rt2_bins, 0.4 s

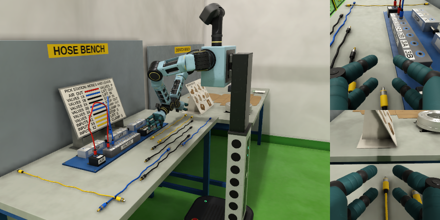R 374 -260 82, 0 -92 -39, -100 0 0, 20, tips 19 -18 131, 19 18 131, -19 18 131, -19 -18 131. L 376 257 84, 8 92 -39, 100 -9 0, 20, tips 19 18 131, 19 -18 131, -19 -18 131, -19 18 131. Base. Camera -357 1563 574, 43 -87 -25, -90 -43 -2

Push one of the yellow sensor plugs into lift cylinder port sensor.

0 128 128 128 128 128 128 210 128 128 128 128 128 128 128 128 128 128 128 128 128 128 128 128 128 128 210 128 128 128 128 128 128 128 128 128 128 128 128 128 106 128
